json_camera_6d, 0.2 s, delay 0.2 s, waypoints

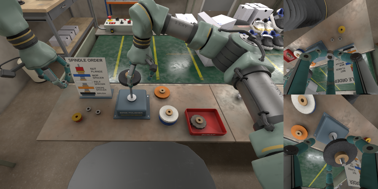R -20 -79 540, -12 64 76, -99 -7 -10, 98, tips 0 -54 147, 53 24 146, -53 25 147. L -293 -47 455, 17 63 76, -99 11 12, 19, tips 0 17 145, 17 -10 145, -14 -8 144. Base. Head 0 50. Camera 1384, 0 -64 -77
{"right": {"position": [-0.020, -0.079, 0.540], "rotation": [0.006, 0.768, -0.641, -0.992, -0.074, -0.098], "gripper": 0.098, "thumb": [0.000, -0.054, 0.147], "index": [0.053, 0.024, 0.146], "middle": [-0.053, 0.025, 0.147]}, "left": {"position": [-0.293, -0.047, 0.455], "rotation": [0.006, 0.770, -0.637, -0.986, 0.110, 0.124], "gripper": 0.019, "thumb": [0.000, 0.017, 0.145], "index": [0.017, -0.010, 0.145], "middle": [-0.014, -0.008, 0.144]}, "base": [0.000, 0.000, 0.000], "head": [0.000, 0.873]}

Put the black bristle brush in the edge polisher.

{"right": {"position": [-0.019, -0.059, 0.563], "rotation": [0.007, 0.767, -0.641, -0.976, -0.134, -0.170], "gripper": 0.083, "thumb": [0.000, -0.055, 0.147], "index": [0.038, 0.022, 0.146], "middle": [-0.038, 0.022, 0.147]}, "left": {"position": [-0.292, -0.047, 0.455], "rotation": [0.006, 0.769, -0.639, -0.987, 0.108, 0.121], "gripper": 0.005, "thumb": [0.001, 0.013, 0.143], "index": [-0.006, -0.002, 0.131], "middle": [0.004, -0.006, 0.135]}, "base": [0.000, 0.000, 0.000], "head": [0.000, 0.871]}
